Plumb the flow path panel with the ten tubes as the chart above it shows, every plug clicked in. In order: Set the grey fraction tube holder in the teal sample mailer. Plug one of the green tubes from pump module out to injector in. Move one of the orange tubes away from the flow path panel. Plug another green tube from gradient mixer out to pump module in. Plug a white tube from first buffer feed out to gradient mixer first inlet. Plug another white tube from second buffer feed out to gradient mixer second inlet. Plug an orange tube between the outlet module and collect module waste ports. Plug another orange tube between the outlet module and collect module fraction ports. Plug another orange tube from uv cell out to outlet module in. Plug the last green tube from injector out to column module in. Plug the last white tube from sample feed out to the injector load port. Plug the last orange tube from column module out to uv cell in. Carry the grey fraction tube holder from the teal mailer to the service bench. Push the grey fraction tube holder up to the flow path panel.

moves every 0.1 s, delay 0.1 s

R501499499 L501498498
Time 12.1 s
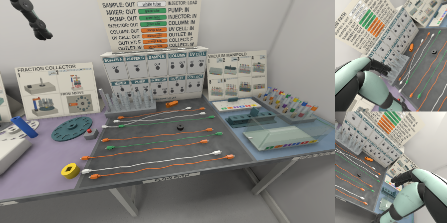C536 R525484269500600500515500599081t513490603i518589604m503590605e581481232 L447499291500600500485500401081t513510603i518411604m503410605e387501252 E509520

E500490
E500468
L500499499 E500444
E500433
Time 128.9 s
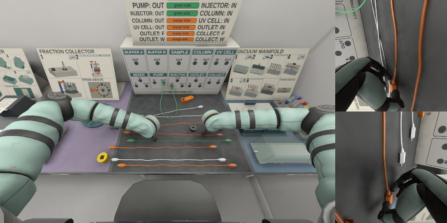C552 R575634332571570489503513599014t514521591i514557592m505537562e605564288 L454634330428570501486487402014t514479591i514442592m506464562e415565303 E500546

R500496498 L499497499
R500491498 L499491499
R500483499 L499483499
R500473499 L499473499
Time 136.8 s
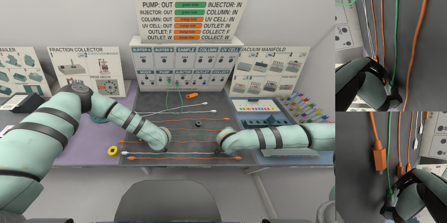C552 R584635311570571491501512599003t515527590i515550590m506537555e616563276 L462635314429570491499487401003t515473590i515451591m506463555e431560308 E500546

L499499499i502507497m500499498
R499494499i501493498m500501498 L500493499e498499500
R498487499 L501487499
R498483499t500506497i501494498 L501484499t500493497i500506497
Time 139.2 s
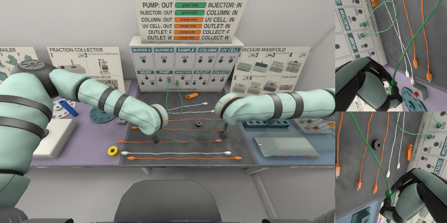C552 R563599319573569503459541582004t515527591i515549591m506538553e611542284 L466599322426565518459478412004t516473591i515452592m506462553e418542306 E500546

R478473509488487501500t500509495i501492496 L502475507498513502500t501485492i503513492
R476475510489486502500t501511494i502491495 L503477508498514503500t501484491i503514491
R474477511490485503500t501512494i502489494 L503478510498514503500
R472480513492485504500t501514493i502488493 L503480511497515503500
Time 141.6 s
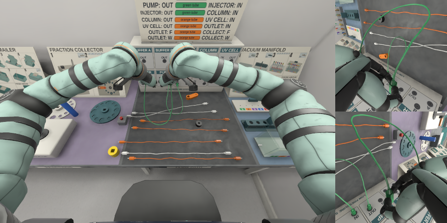C552 R503580354529564571409541501003t515527591i515549592m506538552e578554304 L474581354468563571411454500004t515473591i516451592m506462552e403557299 E500546

hold
R501499498 L501498499
R502499498
hold
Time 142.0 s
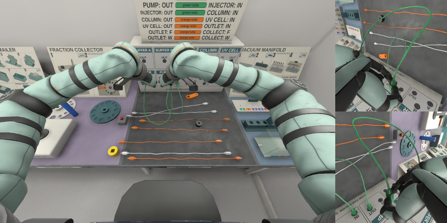C552 R503580354530564571409541501003t515527591i515549592m506538552e579555304 L475581354468563571411454500004t515473591i516451592m506462552e404557299 E500546

hold
hold
B504500500
B514500501
B525501501
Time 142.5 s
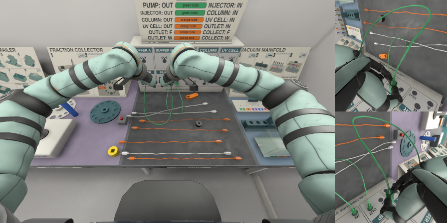C552 R503580354530563572409541501003t515527591i515549592m506538552e579555306 L475580355468563571411454500004t515473591i516451592m506462552e404558301 E500546

R500502504499500500500 B529501501
B523500501
hold
hold
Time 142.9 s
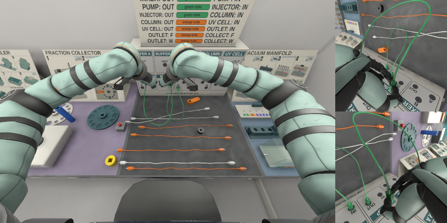C552 R503582353530565570409542500003t515527591i515549592m506538552e579554301 L475582353468564570411454500004t515473591i516451592m506462552e404557296 E500546

hold
L501495492
hold
hold
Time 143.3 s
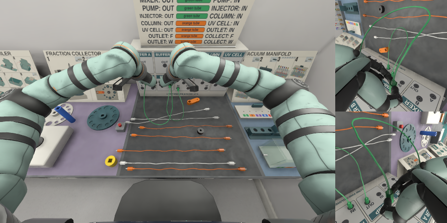C552 R503580354530564571409541501003t515527591i515549592m506538552e579555306 L475580354468563571411454500004t515473591i516451592m506462552e404558301 E500546

hold
hold
hold
hold
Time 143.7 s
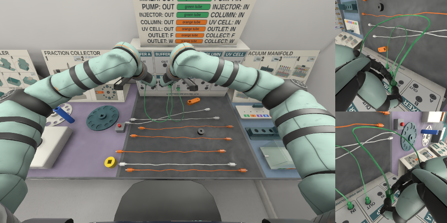C552 R503581353530564571409541500003t515527591i515549592m506538552e579554304 L475581354468563571411454500004t515473591i516451592m506462552e404557298 E500546

hold
hold
hold
hold
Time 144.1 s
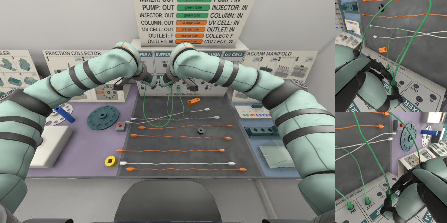C552 R503581354530564571409541501003t515527591i515549592m506538552e579555304 L475581354468563571411454500004t515473591i516451592m506462552e404557299 E500546

hold
hold
hold
hold
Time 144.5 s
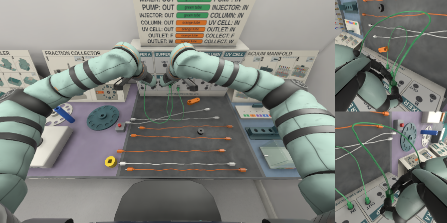C552 R503580354530564571409541501003t515527591i515549592m506538552e579554304 L475580354468563571411454500004t515473591i516451592m506462552e404557299 E500546

hold
hold
hold
hold
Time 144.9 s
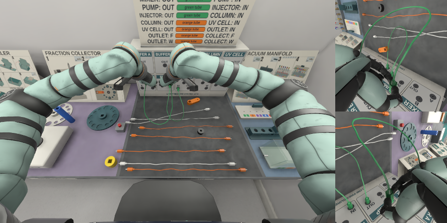C552 R503581354530564571409541501003t515527591i515549592m506538552e579554304 L475581354468563571411454500004t515473591i516451592m506462552e404557299 E500546

hold
hold
hold
L500499499
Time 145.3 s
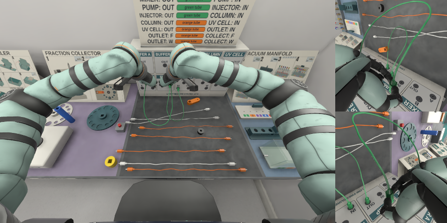C552 R503580354530564571409541501003t515527591i515549592m506538552e579554304 L475581354468563571411454500004t515473591i516451592m506462552e404557299 E500546

R500500499 L501504499
R500502499 L501510499502500501500
R501503499 L501520499505500503500
R501505500 L501530500508501504500
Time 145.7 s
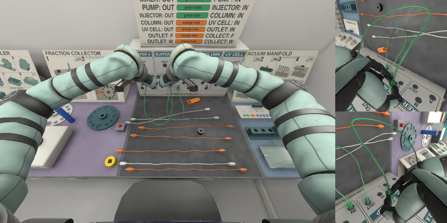C552 R503582354530564571409542501003t515527591i515549592m506538552e579555304 L475586354466560573412453498004t515473591i516451592m506462552e404561298 E500546

R501508500 L502537504510501505500
R501510500 L502542510510500505500
R501512500 L502540519507500503500t502490495i501509495
R501513500 L501536526t502489494i501510494
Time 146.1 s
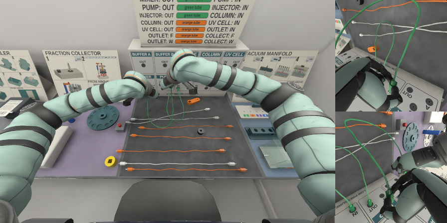C552 R503587354530564571409542500003t515527591i515549592m506538552e579558304 L476603360463548580415448492004t516473591i516452592m506462552e406573296 E500546

R501513501 L500532532497501499500t502487494i502511494
R501512500 L500527534493501497500t501486492i502512493
R501509500500501501500 L500519533491500495500t501484491i502514491
R501506499 L500512529491500495500i499515490
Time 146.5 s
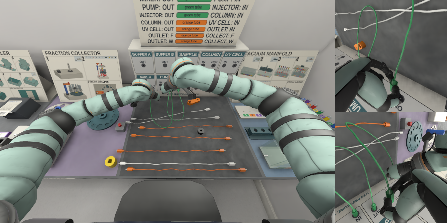C552 R503593355530564571409541501003t515527591i515549592m506538552e579562303 L476616374465556575413451497003t516472591i519452592m506462552e413576298 E500546

R501503499500500500500 L500505521493500496500
R500501499 L500499513i502515491
R500500499 L500498505499500499500t501486492i503513493
Lt500490495i502508496
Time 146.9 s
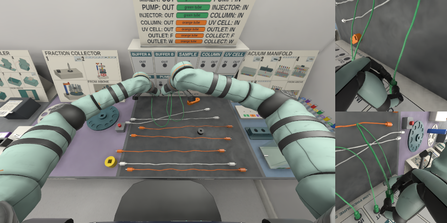C552 R504594355530564571409541501003t515527591i515549592m506538552e579563302 L476618381467562571411453500003t517473591i515452592m506462552e418574300 E500546

Lt499492496i501507497
hold
L500498499i501507496
hold
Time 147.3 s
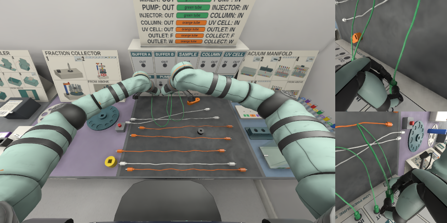C552 R504594355530564571409541501003t515527591i515549592m506538552e579563303 L476618381468562571411454500003t516473591i515452592m506462552e418574301 E500546

hold
L500498502
L500498504
L500498504
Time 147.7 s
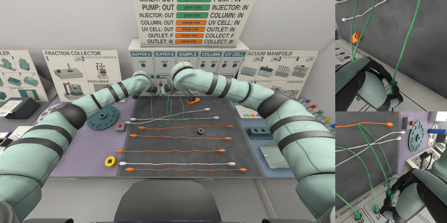C552 R504594355530564571409541501003t515527591i515549592m506538552e579563303 L476618382468562571411454500003t516473591i515451592m506462552e419574301 E500546

L501498503
L501499502
L500499502
L500498502
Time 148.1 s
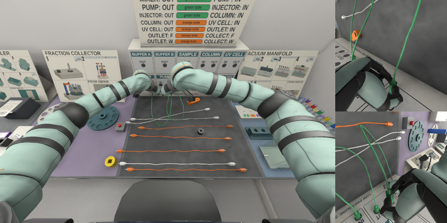C552 R504594355530564571409541501003t515527591i515549592m506538552e579563302 L476618384468562571411454500003t516473591i515452592m506462552e421574301 E500546

L500498502500501500500
R500499499 L499498503498504500500t500490495i502509495
L499497503498506500500t500488494i502510494
L499497502502506500500t500487493i502512493
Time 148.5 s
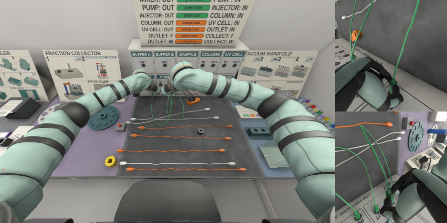C552 R504594355530564571409541501003t515527591i515549592m506538552e579563303 L476618385470564571411454505003t517473591i516452592m506462552e421573302 E500546

L499499501507506500500t499485492i501513493
L499499501512507500500t499484491i502514492
L499499501515507500500
L499499501515508500500
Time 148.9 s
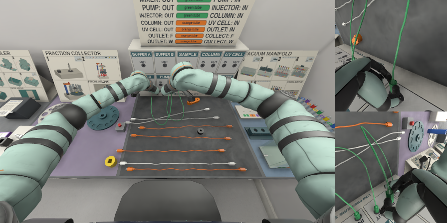C552 R504594355530564571409541501003t515527591i515549592m506538552e579563303 L476618386479552583412453507003t518473591i516452592m506462552e416577300 E500546

L500499500515508500500
L500499500514507500500
L500499500511506501500
L500498501506504501500
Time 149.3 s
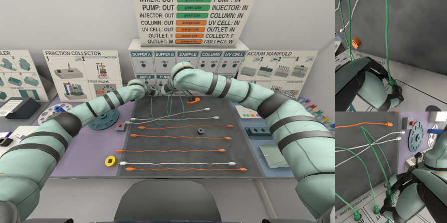C552 R504594355530564571409541501003t515527591i515549592m506538552e579563303 L476617386487536592413452507003t517473591i516452592m506462552e412581296 E500546

hold
L501498501501500500500
hold
hold
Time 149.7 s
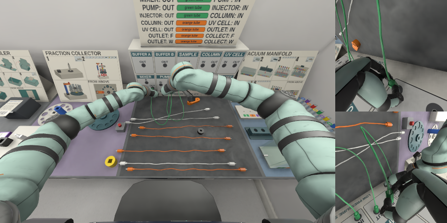C552 R504594355530564571409541501003t515527591i515549592m506538552e579563303 L476617386489533594413451507003t517472590i516452592m506462552e411582295 E500546

Lt499482489i503517488m500500501
Lt500476483i505522482
L500498502t501475482i505523481
L500498503t501474482
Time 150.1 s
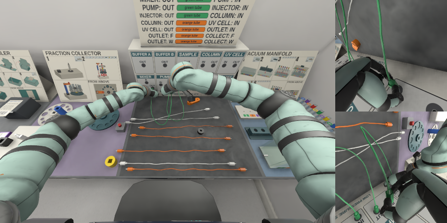C552 R504594355530564571409541501003t515527591i515549592m506538552e579563303 L476617386489533594413451507003t517472590i516451592m506462553e411582295 E500546

Rt500507497i501493496 L500499504
L500499505
L500499506
L500499507501500501500
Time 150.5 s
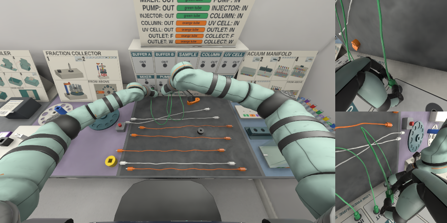C552 R504594356530564571409541501004t514527591i515549591m506538552e579563304 L476617387489533594413451507003t518472591i516451592m506462553e412582296 E500546

L501499506501500508500
L501500506500500515500
L501500506500499518500
L500500507500499518500
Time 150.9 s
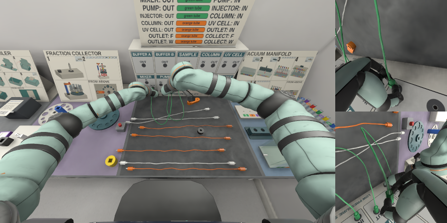C552 R504594356530564571409541501004t514527591i515549591m506538552e579563304 L476618387483529594423436506003t518472591i516451592m506462553e416579299 E500546

L500500505500500518500
L500499504500500518500
L500498504500500512500
hold
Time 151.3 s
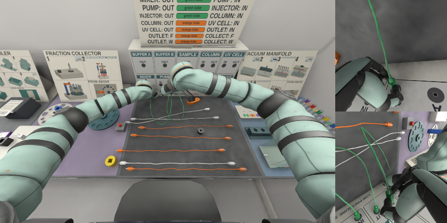C552 R504594356530564571409541501004t514527591i515549591m506538552e579563304 L476618388477525594439421506003t518472591i516451592m506462553e420577301 E500546

hold
L500499500
hold
hold
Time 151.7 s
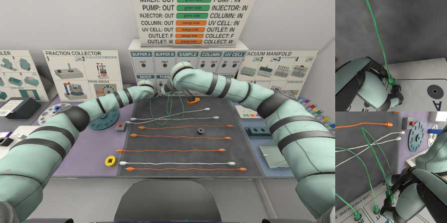C552 R504594355530564571409541501004t514527591i515549591m506538552e579563303 L476618387477524594440420506003t518472591i516452592m506462553e420577301 E500546

hold
L500498499
hold
hold
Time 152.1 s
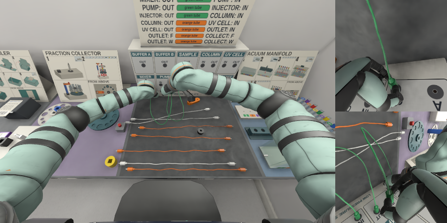C552 R504594355530564571409541501004t514527591i515549591m506538552e579563303 L475618387477524594440420506003t517472591i516452592m506462553e420577300 E500546

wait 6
Lt500484491i503515491
Lt500498499i500502499
Lt500501500i500499500
L500498499t500502500i500498500
